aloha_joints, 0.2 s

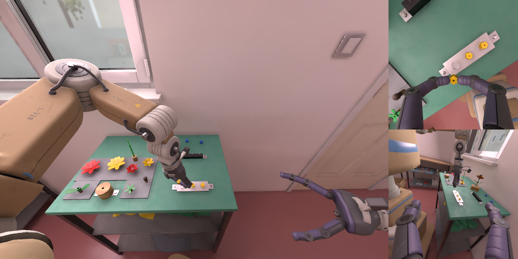R joints 38 49 -25 100 -71 38 115, 356 -155 168, -8 97 -21, 97 12 19, 126, tips 0 -74 146, 0 74 147. L joints 111 26 -115 124 -66 -5 -97, 358 190 54, 16 -3 -99, -21 -98 0, 11, tips 0 15 130, 0 -13 131. Torso joints 407. Base. Camera 112 30 531, 75 29 -60, 36 -93 0
[1.935, 0.457, -2.009, 2.158, -1.149, -0.089, -1.695, 0.09, 0.000, 0.015, 0.130, 0.000, -0.013, 0.131, 0.666, 0.856, -0.443, 1.743, -1.243, 0.663, 2.010, 1.00, 0.000, -0.074, 0.146, 0.000, 0.074, 0.147, 0.407, 0.000, 0.000, 0.000]

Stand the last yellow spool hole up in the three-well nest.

[1.871, 0.435, -2.006, 2.140, -1.156, -0.146, -1.693, 0.06, 0.000, 0.014, 0.129, 0.000, -0.011, 0.130, 0.667, 0.857, -0.440, 1.746, -1.243, 0.663, 2.014, 1.00, 0.000, -0.074, 0.146, 0.000, 0.074, 0.147, 0.406, 0.000, 0.000, -0.001]
